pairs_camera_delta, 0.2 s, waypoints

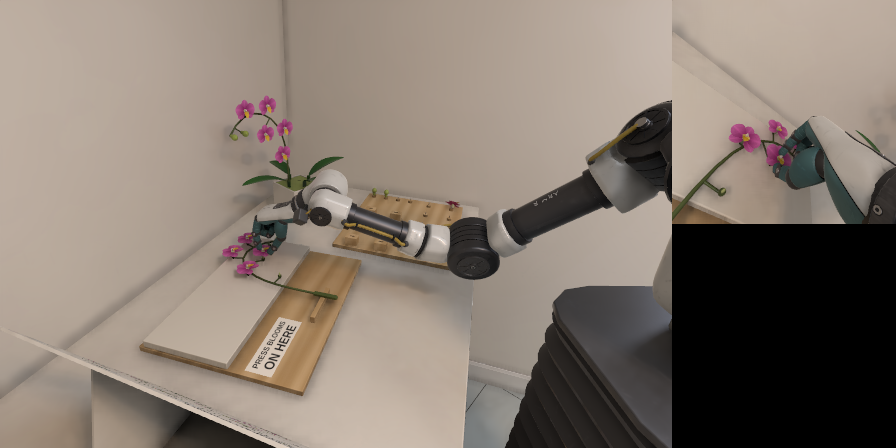R -167 56 896, -27 82 51, -92 -38 13, 3, tips 15 35 124, 16 62 126, 7 44 69, -10 41 60, -22 40 55. Base. Camera 1333, 2 -89 -46

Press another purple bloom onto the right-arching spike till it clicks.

position x=+1 y=+9 z=+5 rotation rx=+0.0 ry=+0.1 rz=-0.1 grip=-3 thumb thumb_x=+0 thumb_y=+4 thumb_z=-1 index index_x=+1 index_y=-5 index_z=-1 middle middle_x=+0 middle_y=+0 middle_z=+0 ring ring_x=+0 ring_y=+0 ring_z=+0 little little_x=+0 little_y=+0 little_z=+0 | base forward=+0 left=+0 turn_left=+0.0
